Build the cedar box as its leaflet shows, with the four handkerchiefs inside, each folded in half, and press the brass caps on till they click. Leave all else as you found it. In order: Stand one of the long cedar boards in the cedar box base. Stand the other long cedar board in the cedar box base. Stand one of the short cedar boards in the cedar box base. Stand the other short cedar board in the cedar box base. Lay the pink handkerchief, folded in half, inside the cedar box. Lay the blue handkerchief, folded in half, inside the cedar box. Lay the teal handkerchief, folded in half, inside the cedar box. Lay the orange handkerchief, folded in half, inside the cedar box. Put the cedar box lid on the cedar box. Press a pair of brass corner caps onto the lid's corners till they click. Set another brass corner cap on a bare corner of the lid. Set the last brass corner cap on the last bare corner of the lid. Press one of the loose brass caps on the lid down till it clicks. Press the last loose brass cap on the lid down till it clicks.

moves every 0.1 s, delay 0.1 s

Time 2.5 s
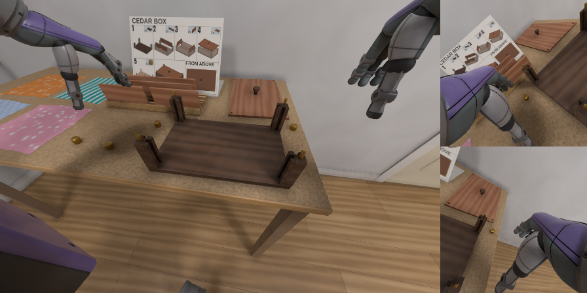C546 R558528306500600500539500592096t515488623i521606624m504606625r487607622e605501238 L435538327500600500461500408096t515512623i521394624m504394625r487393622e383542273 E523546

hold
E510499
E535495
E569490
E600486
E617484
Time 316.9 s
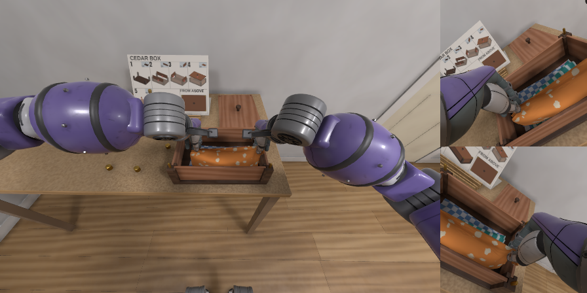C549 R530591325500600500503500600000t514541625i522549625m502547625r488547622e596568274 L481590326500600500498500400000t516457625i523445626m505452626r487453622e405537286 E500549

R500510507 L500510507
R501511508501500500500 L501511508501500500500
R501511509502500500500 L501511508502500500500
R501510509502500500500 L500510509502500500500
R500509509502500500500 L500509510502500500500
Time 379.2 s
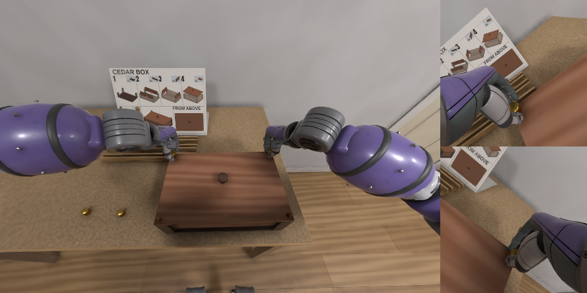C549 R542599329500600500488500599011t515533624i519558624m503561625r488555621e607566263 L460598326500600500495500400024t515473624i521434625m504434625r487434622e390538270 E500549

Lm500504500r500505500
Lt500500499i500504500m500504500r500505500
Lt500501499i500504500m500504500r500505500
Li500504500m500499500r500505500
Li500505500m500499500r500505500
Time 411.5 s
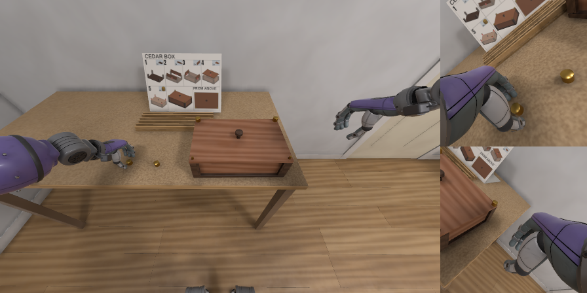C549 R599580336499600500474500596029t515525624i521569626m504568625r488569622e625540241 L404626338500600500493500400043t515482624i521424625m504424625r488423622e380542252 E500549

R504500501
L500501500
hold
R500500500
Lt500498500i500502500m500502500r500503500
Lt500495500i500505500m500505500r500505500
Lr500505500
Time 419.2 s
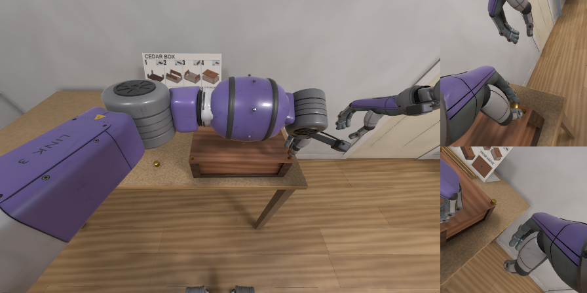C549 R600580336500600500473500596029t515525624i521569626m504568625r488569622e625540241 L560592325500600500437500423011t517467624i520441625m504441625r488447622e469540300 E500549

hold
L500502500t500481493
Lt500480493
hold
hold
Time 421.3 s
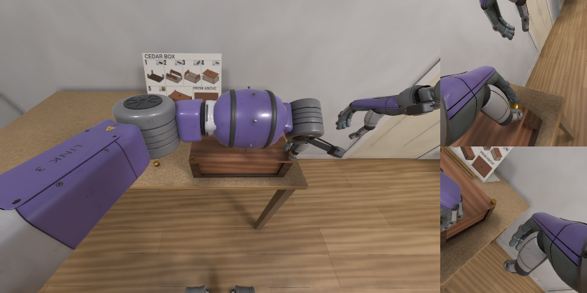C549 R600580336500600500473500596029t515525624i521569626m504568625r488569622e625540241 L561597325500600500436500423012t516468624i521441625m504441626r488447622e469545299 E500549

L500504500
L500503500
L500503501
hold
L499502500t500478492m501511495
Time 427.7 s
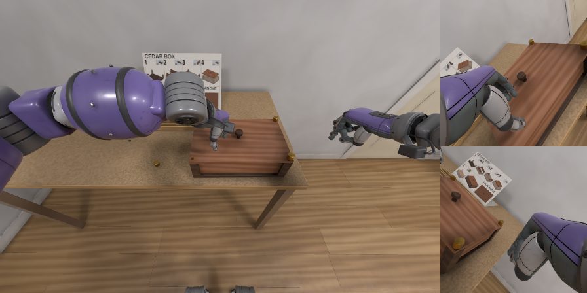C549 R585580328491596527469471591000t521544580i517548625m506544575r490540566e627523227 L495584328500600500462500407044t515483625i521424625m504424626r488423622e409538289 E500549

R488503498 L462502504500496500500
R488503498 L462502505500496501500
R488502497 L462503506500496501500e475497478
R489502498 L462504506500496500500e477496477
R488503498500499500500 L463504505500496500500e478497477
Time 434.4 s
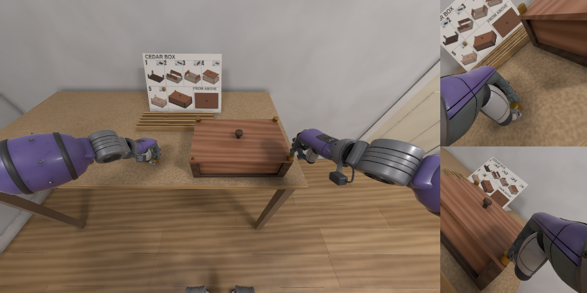C549 R560595325489595529466469589000t521544580i517548624m506544575r490540566e625542237 L434619337500600500484500401013t515467624i521439625m504440626r488445622e384546259 E500549

R501508500 L502475501
R501506499i501496499 L504474499
R501505499i500501500 L508473498e498488501
R501503500i501494498 L512475497
R501502500i500496499 L516478496500501500500
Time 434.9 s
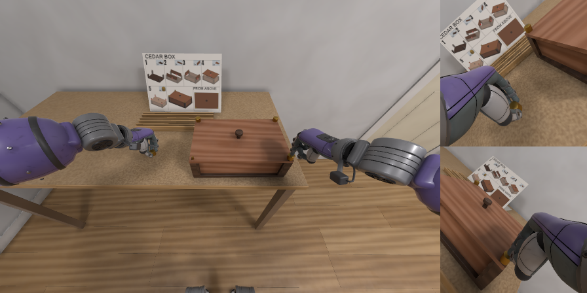C549 R560594324490596528466470589000t521544580i517547624m506544575r490540566e625542236 L438605336500600500484500401013t515467624i521439625m504440626r488445622e383541258 E500549

R500501500i500497499 L518480495
R500500499i501493497 L520481494499501500500
R500498499 L519482493499501500500
R500497500 L520481493500502500500
R500497500i500501500 L521482493
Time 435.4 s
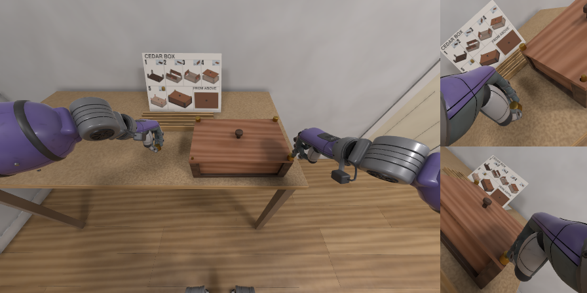C549 R560594324490596527466471589000t521543581i518542623m506544575r490540566e625541236 L447595333500600500481500402013t515467624i521439625m504440626r488445622e384539261 E500549

R500497500i500502501 L522485494500501500500
R500496500i500503501 L524488493500501500500
R500497500 L526492492500502500500
R500497500i499502501 L526495492
R500497500i499504501 L526498493500502500500t499481494m501510496e511498516
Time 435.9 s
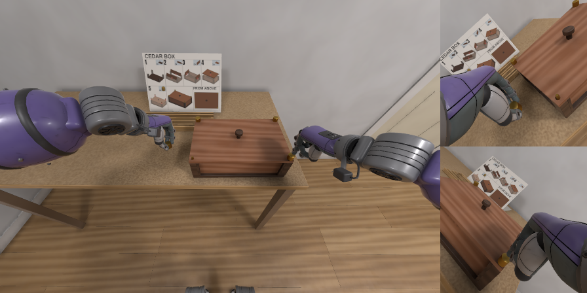C549 R560592324490596527466471589000t521544580i518545623m506544575r490540566e626541236 L460589329500600500479500402013t515467624i521439625m504440626r488445622e388539268 E500549

R500496500i499502501 L527501492e513500517
R500497500i500502501 L527502493500502500500
R500497500 L525502493499502500500
R500497500 L523501493
R500498500 L518504495500501500500t502480493m501511495
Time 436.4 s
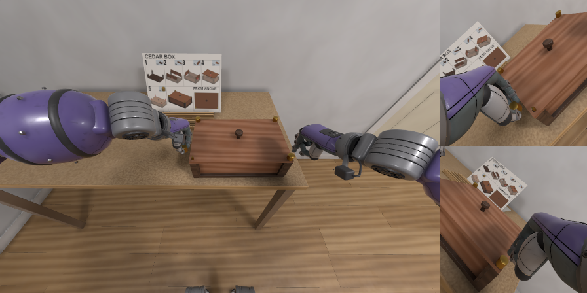C549 R560590324490596527466471589000t521544580i518548625m506544575r490540566e626540236 L473590325499600500476500403013t513468624i521440625m504439626r488445622e395540276 E500549

R500499500 L512508496
R500499500 L506509498
R500499500 L502509499
R500499500 L500506500
hold
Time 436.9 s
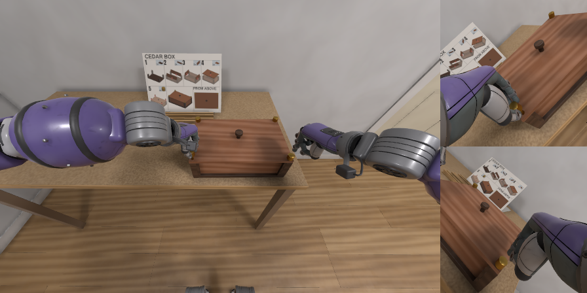C549 R560590324490596527466471590000t521544580i518548625m506544575r490540566e626540236 L477594324500600500475500403013t514468624i521440625m505439626r488445622e398543278 E500549

hold
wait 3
L500500499t503480493m500511495
hold
hold
hold
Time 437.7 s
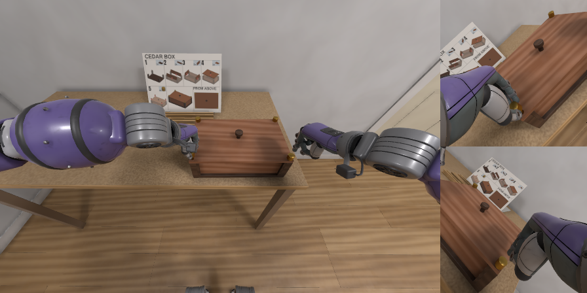C549 R560590324490596527466471589000t521544580i518548625m506544575r490540566e626540236 L477594324500600500475500403013t515468624i521440625m504440626r488445622e398543278 E500549

R500501500 L500501499
R500502500 L500502499
R500504500 L500503500
R500506500 L500503500
R501506500 L500503500
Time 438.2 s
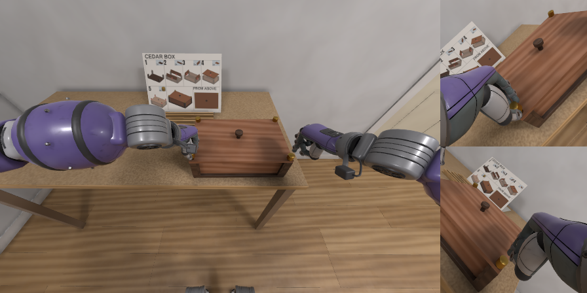C549 R560591324490596527466471589000t521544580i518548625m506544575r490540566e626540236 L477595324500600500476500403013t515468624i521440625m504440626r488445622e398544278 E500549

R501505500 L500503500
R500505500 L500503500
R499506499 L500502500
R500506499 L500503500
R500506500 L500503500
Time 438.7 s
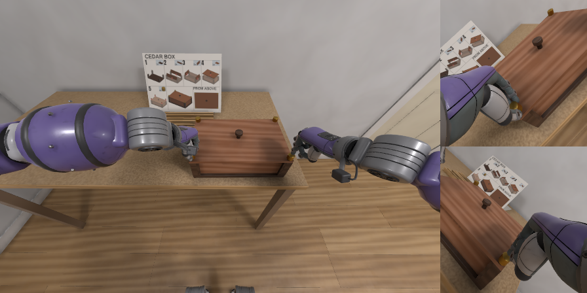C549 R560594324490596527466471590000t521544580i518548625m506544575r490540566e625541236 L477597324500600500475500403013t515468624i521440625m504440626r488445622e398544278 E500549

R500506500 L500503500
R500505500 L500503500
R500507500 L500504500
R500509500 L500504500
R501510500i499500500
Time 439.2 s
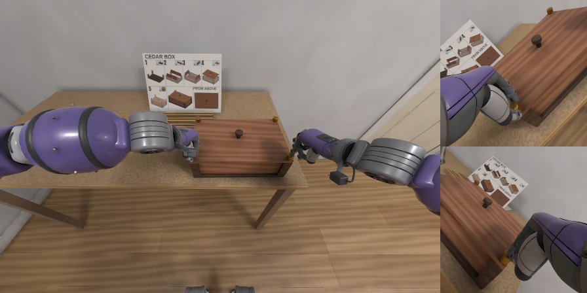C549 R560595325489595528466470589000t521544580i517548625m506544575r490540566e625542237 L477598324500600500475500403013t515468624i521440625m504440626r488445622e398545278 E500549

R501511500 L499502501t502479492
Lt502476490i499513495m501512494
Lt502473489i499515495
L500502501t502472489i499516494m501513494
hold
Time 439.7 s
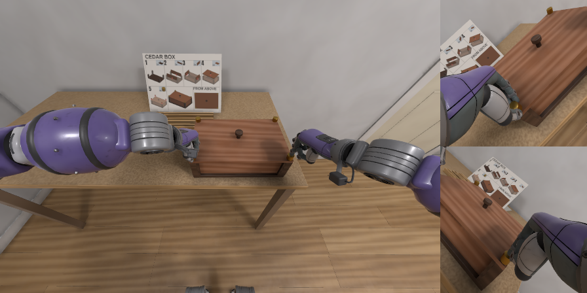C549 R560595325489595529466469589000t521544580i517548624m506544575r490540566e625542237 L477599324500600500475500403012t516467624i521440625m504440625r488445622e398546278 E500549

hold
hold
R501512500
R501513500i500501500
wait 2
R501513499i499503501
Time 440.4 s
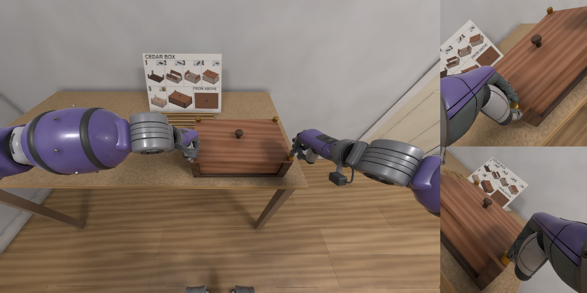C549 R560595325489595529466469589000t521544580i517547624m506544575r490540566e625543237 L477599324500600500475500403012t516467624i521440625m504440625r488445622e398546278 E500549

Ri499503501
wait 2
R501514500
R501515500i499503501 Lt501473489
hold
R501516500
Ri499502500
hold
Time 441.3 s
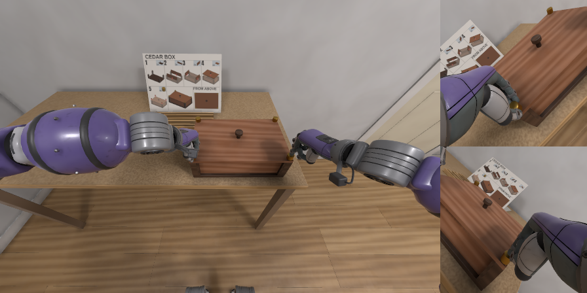C549 R560595325489595529466469589000t521544580i517548625m506544575r490540566e625542237 L477599324500600501475500403012t516467624i521440625m504440626r488445622e398546279 E500549

hold
R502518500i500501500
Ri499502501
R501519499i500501500
R501520499
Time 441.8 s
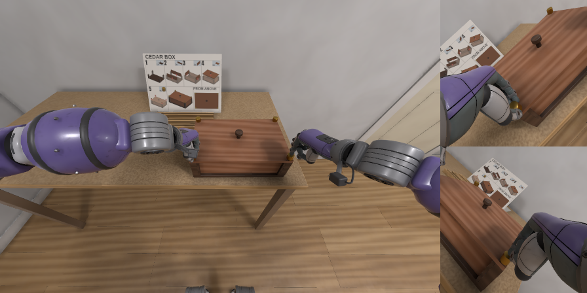C549 R560595325489595530466468588000t521544580i517548624m506544575r490540566e625542237 L477599324500600501475500403012t516467624i521440625m504440626r488445622e398546279 E500549

Ri499500500
Ri500500501
Ri500499501
hold
hold
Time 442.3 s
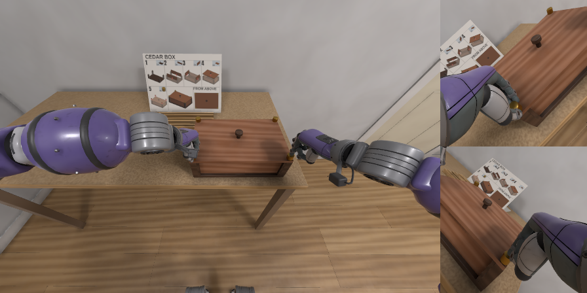C549 R560595325489595530466468588000t521544580i517548624m506544575r490540566e625542237 L477599324500600501475500403012t516467624i521440625m504440626r488445622e398546279 E500549

R502517500
R502514500
R501509500
R501504500 Lt500473489
R501498500
R501493500
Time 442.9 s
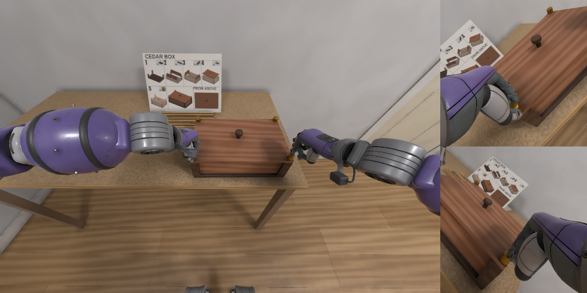C549 R560594324490596527466471589000t521544580i517548625m506544575r490540566e625542236 L477598324500600500475500403012t515467624i521440625m504440626r488445622e398545278 E500549

R500489500
R500487500
R500489500
R500493501
R500497501
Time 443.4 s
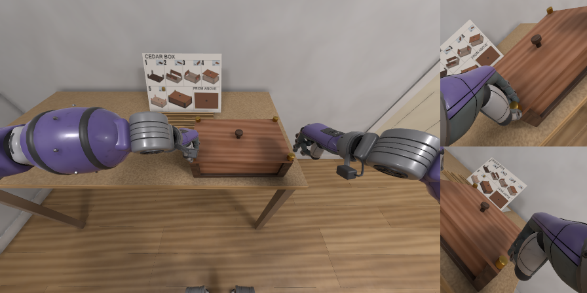C549 R560589324490596527466471589000t521544580i517548625m506544575r490540566e626539236 L477598324500600500475500403012t515467624i521440625m504440626r488445622e398545278 E500549

hold
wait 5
R499502500
hold
hold
hold
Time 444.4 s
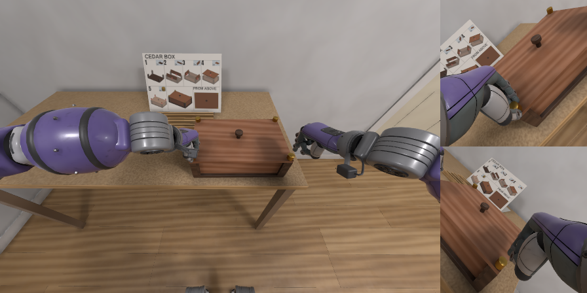C549 R560589324490596527466471589000t521544580i517548625m506544575r490540566e626540236 L477598324500600500475500403012t515467624i521440625m504440626r488445622e398545278 E500549

Rt500500502i500503501
Rt499499515i499517504m499501511r500499505
Rt497483537i500535504m498509531r500501524
Rt495455540i502543500m498537546r498527549
Rt496449525i504538496m498559536r498554549
Rt497462507i504523497m500551517r498563527
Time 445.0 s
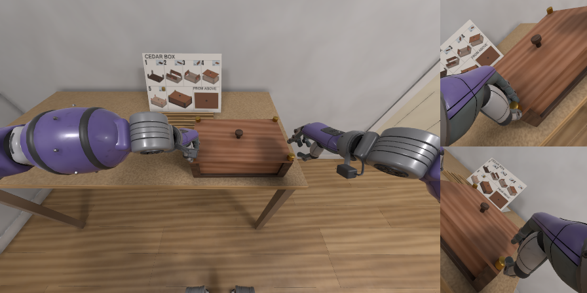C549 R560589324490596527466471589063t516506625i518590628m503578623r488564617e626540236 L477598324500600500475500403012t515467624i521440625m504440626r488445622e398545278 E500549

Rt499482498i503516496m501526502r500535506
Rm500509499r500517498
Ri500504499r500507498
Rm500502500
Rt500510501i500496501m500495500r500497499
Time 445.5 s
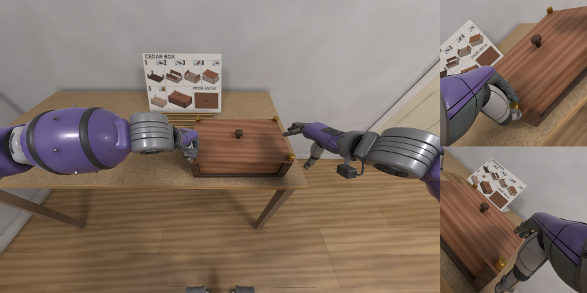C549 R560589324490596527466471589096t515488623i521605624m504606625r487606622e626540236 L477598324500600500475500403012t515467624i521440625m504440626r488445622e398545278 E500549

R500501501498501499500t500516502i500491501m500489500r500489500
R499502502495501498500t500517501i500489500m500488500r500488500
R498503502492501498500t500514500i500491499m500488500r500487500
R498503502491501497500t500512500i500491499m500488500r500488500e496509514
R497504502488501496500t500512500i500488500m500488500r500488500
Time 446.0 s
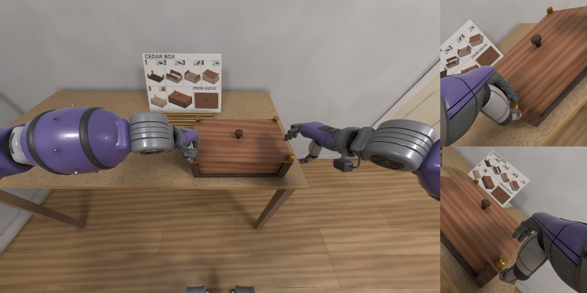C549 R560590324493598518467481592064t515510624i521590625m504589625r488588621e624543240 L477598324500600500475500403012t515467624i521440625m504440626r488445622e398545278 E500549

R497505503487501496500t500512500i500487500m500488500r500488500
R497507502488501496500t500510500i500487500m500488500r500488500
R497508501491501496500t500502500i500489500m500489500r500490500
R498508501495501498500t500501500i500495500m500495500r500495500
R500508501t500498500i501500500m500499500r500497500
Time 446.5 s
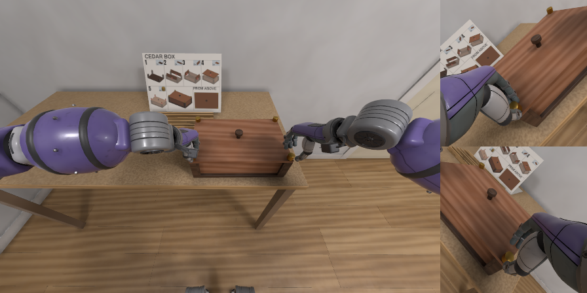C549 R559594324500600500468500595035t515521624i521572625m504571625r488571621e621550249 L477598324500600500475500403012t515467624i521440625m504440626r488445622e398545278 E500549

R500509500t500507499i500497500m500499500r500499500
R500509500t500502500i500498500m500498500
R500508500t500505499i500496499
R500506500t500499500i500499500
R500504501i500501500
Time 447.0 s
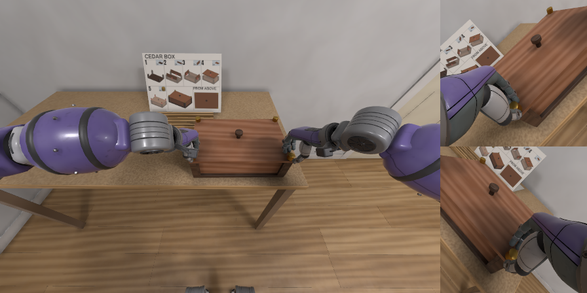C549 R559598324500600500468500595029t515525624i521569625m504570625r488571621e620551248 L477598324500600500475500403012t515467624i521440625m504440626r488445622e398545278 E500549

R500503501
Rt500499501i500501500
hold
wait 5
R500499500
hold
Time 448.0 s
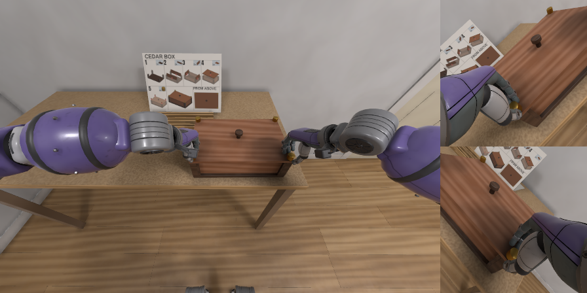C549 R559598324500600500468500595031t515524625i521570625m504570625r488571621e620551248 L477598324500600500475500403012t515467624i521440625m504440626r488445622e398545278 E500549

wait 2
Rt500505500i500497500m500496500r500496500
Rt500506500i500496500m500495500r500495500
Rt500506500i500496500m500495500r500495500
Rt500505500i500496500m500495500r500495500
Rt500505500i500496500m500495500r500495500
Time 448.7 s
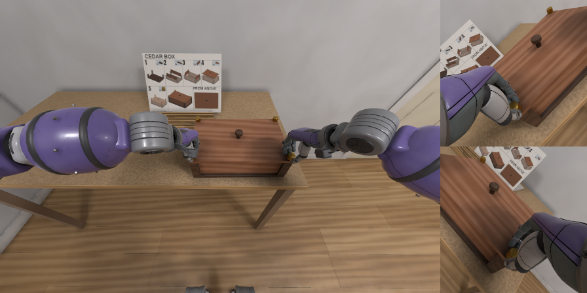C549 R559598324500600500468500595019t515530625i521566625m504564625r488564622e620551248 L477598324500600500475500403012t515467624i521440625m504440626r488445622e398545278 E500549

Rt500505500i500496501m500495500r500495500
Rt500500499i500496500m500500499r500495500
Ri500495500r500495500
Rt500503499i500497499m500498499r500496500
Rt501514497i500495498m500495499
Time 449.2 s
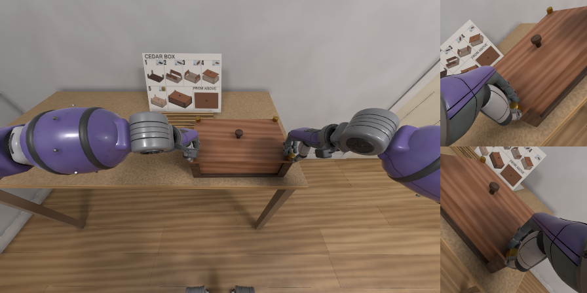C549 R559598324500600500468500595016t515531624i521561626m504563625r488557622e620551248 L477598324500600500475500403012t515467624i521440625m504440626r488445622e398545278 E500549

Rt502523493i499490496m500492498
Rt502524491i499489496m501492497
Rt501521492m501491496
Rm501490496
Rt500522491i499488496m501489496
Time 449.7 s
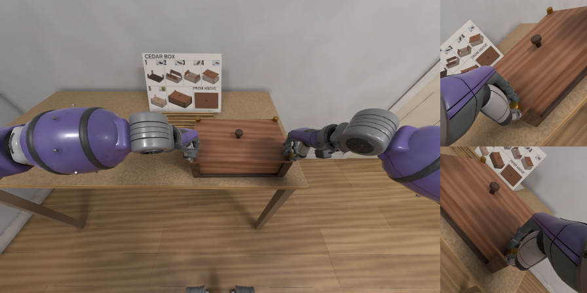C549 R559598324500600500468500595010t517536624i521559625m504563626r488556622e620551248 L477598324500600500475500403012t515467624i521440625m504440626r488445622e398545278 E500549

Rt500520492i499490496m501490496
Rt500523491i499489496m501489496
Rt501525489i499487495m501488495
Rt501528487i499486494m501487494
R500500501
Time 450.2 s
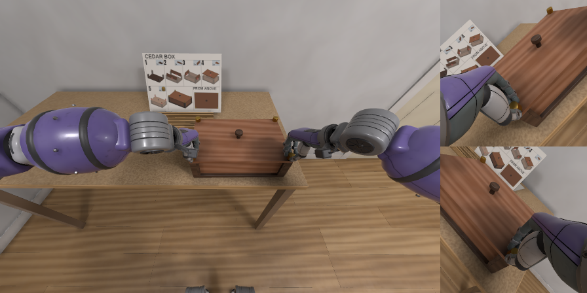C549 R559598324500600500468500595010t517536624i521558625m504563626r488556622e620551248 L477598324500600500475500403012t515467624i521440625m504440626r488445622e398545278 E500549

hold
R500499501
hold
hold
R500499501
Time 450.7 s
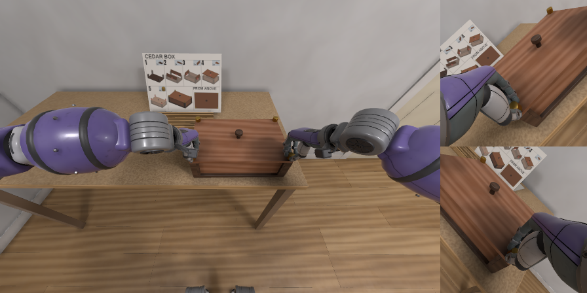C549 R559598324500600500468500595009t517537623i521557624m504563626r488556622e620551248 L477598324500600500475500403012t515467624i521440625m504440626r488445622e398545278 E500549

hold
Rt500526488i499487495m500486493
hold
hold
R501499502
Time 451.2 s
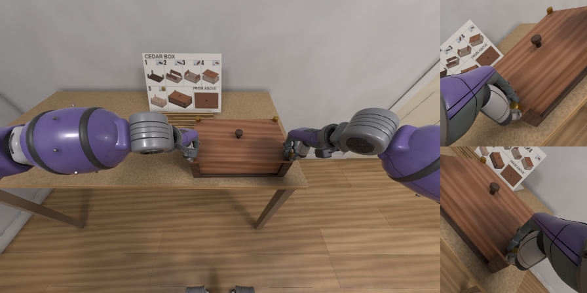C549 R559598324500600500468500595007t517537623i522556624m502563625r488556622e620551248 L477598324500600500475500403012t515467624i521440625m504440626r488445622e398545278 E500549

hold
R501499501t499526489i498490496m502486494
hold
hold
hold
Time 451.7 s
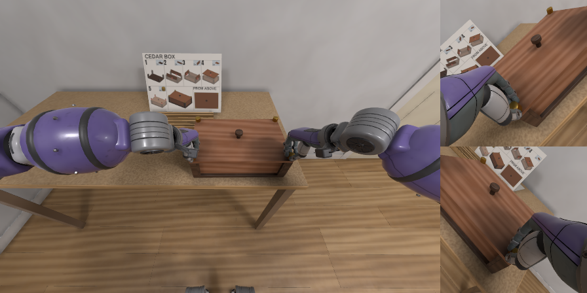C549 R559598324500600499468500595007t517537624i520556624m503563626r488556622e620551248 L477598324500600500475500403012t515467624i521440625m504440626r488445622e398545278 E500549

R501500502 L499504500
R502502502t498525489m502485493 L499505500e499497500
L498507500e499499499
R502503502 L498508501
L498508501499500500500
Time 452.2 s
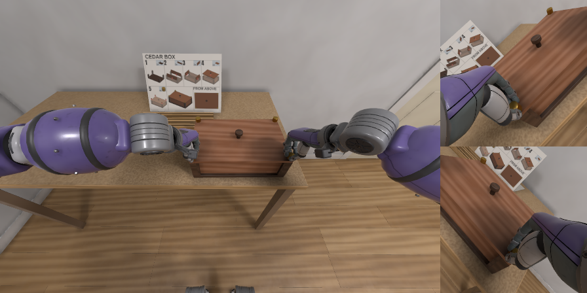C549 R559598325499600500468500595008t517537624i520556624m503563626r488556622e620552249 L477599324500600501475501403012t515467624i521440625m504440625r488445622e398545278 E500549

hold
hold
hold
Rt497525488m502484492 L497507500
hold
hold
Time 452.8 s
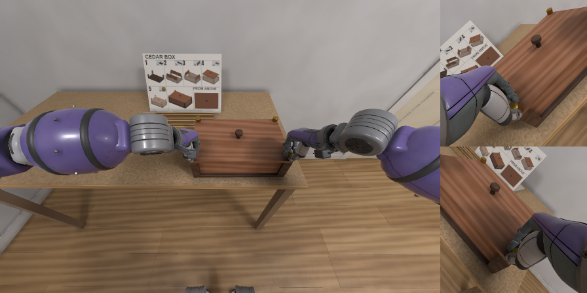C549 R558599325499600500468500595008t517537624i520556624m503563626r488556622e620552249 L477599324500600501475501403012t515467624i521441625m504440625r488445622e398545278 E500549

L498507499
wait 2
L499507499
hold
L499507500
hold
Rt496525488 L499507501
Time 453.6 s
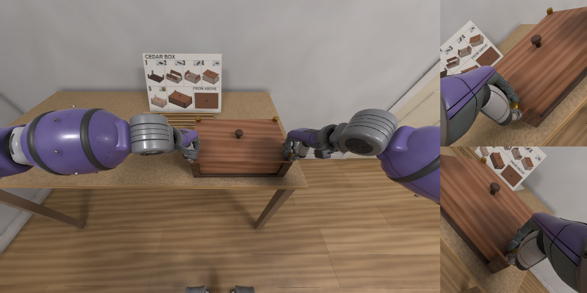C549 R559599325500600500468500595008t516537624i520556624m504563626r488556622e620552249 L477599324500600501475501403012t515467624i521441625m504440625r488445622e398545278 E500549

hold
hold
L498507500
Rt498526489i500491497 Li500514494m500512495
hold
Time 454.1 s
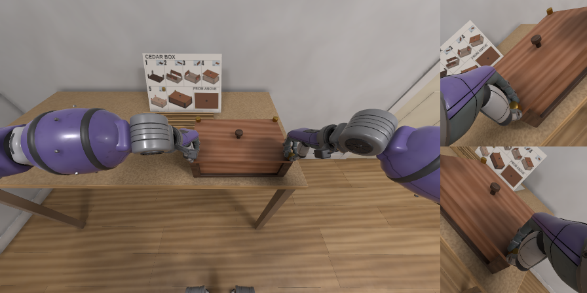C549 R558599325499600500468500595008t515536623i521555624m504563626r488556622e620552249 L477599324500600501475501403012t515468624i521441624m504440625r488445622e398545278 E500549

hold
Rt499514495i499496498m501491496 Li499512495m501511495
Rt500500499i499501500m499500500 L499506500
Rt500499500i499502500m500501500r500501500 L499504500
Rt500499500i500502500m500502500r500502500 L499503500
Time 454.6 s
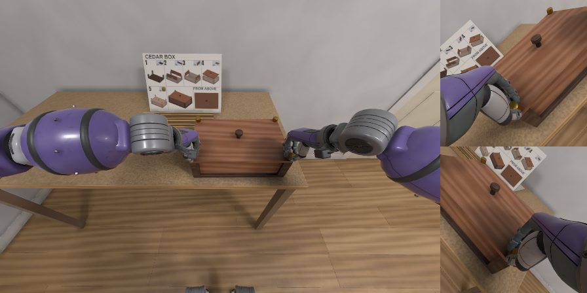C549 R559599325500600500468500595012t516534624i521557624m504565626r488556622e620552249 L477599324500600501475501403011t515467624i523441624m504440625r488445622e398545278 E500549

Rt499499500i500502500m500502500r500503500 L499502500
Rt499499499i500503500m500503500r500504500 L499501500
Rt498492500i500510501m500506500r500509500 L499500500
Rt498490500i500512501m500503500r500509500 Lt502473489i498512496m500513495
Ri500510500r500508500
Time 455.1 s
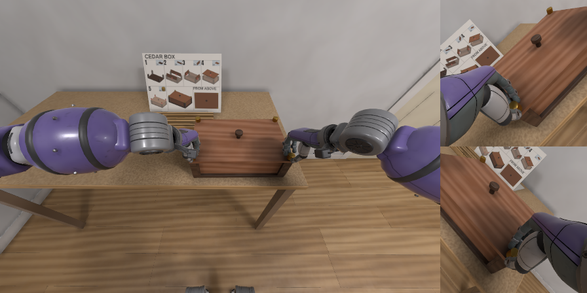C549 R559599325500600500468500595027t515527624i521567625m504570626r488565622e620551248 L477599324500600500475500403011t514467624i523441624m503440625r488445622e398545278 E500549

Rt500497500i500503500m500499499
Rt501501500i500499500 L500500501t503474489i498514495m502510495
hold
hold
hold
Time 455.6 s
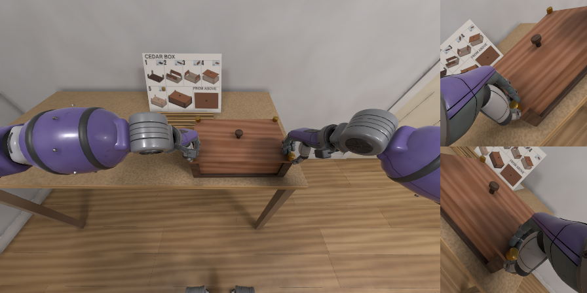C549 R559599325500600500468500595029t515525624i521569625m504569625r488569622e620551248 L477599324500600500475500403010t514466624i523440625m503440625r488445622e398545278 E500549

L500499501
hold
Lt504475489i497514494m501512494
hold
hold
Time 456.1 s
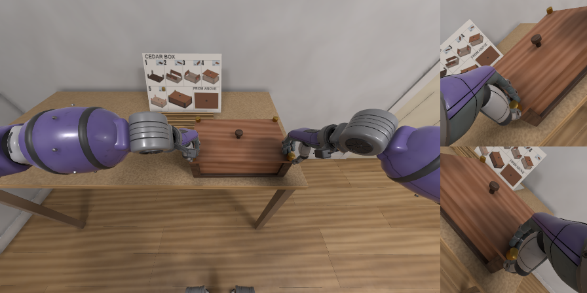C549 R559599325500600500468500595029t515525624i521569625m504569625r488569622e620551248 L477598324500600500475500403010t514466623i522440625m503441625r488445622e398545278 E500549

hold
L500498501
hold
hold
hold
Li498516494m502511495
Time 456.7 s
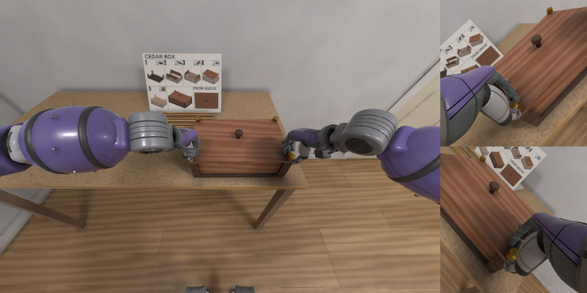C549 R559599325500600500468500595029t515525624i521569625m504569625r488569622e620551248 L477598324500600500475500403010t515466623i522440625m503441625r488445622e398545278 E500549

L500498501
hold
L500499500
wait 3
L500501500
L500502500
